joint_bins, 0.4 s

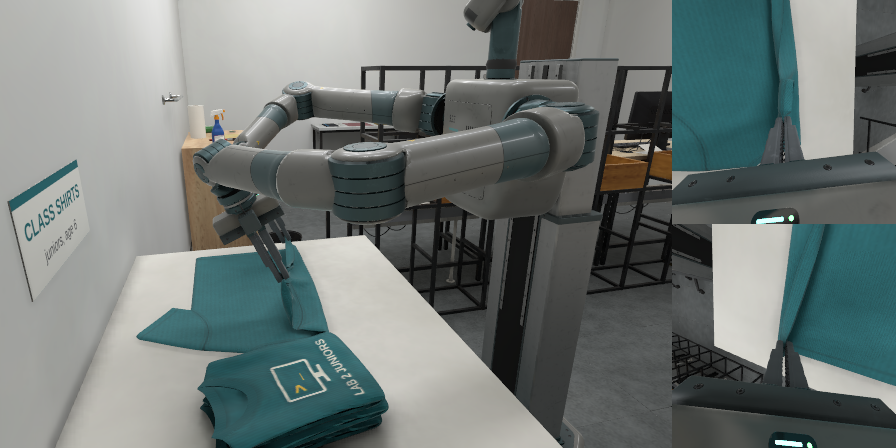R joints 98 40 -117 96 -65 84 -42, 519 -261 50, -44 1 -90, 90 0 -44, 5. L joints 86 21 -90 81 -73 100 -29, 576 83 98, -41 0 -91, -91 0 41, 3. Torso joints 625. Base. Camera 680 928 489, -24 -92 -32, -97 25 0

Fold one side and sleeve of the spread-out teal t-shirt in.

120 118 128 105 138 140 115 14 119 113 125 84 128 135 99 2 128 128 128 128
